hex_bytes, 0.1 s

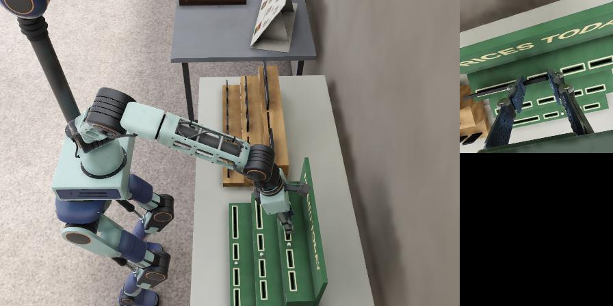R 151 1070 596, 33 94 0, 1 0 -100, 43. Base. Camera 1310, -1 79 61, 100 1 0

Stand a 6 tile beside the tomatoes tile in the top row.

7E68078447FF809809BDA800800800
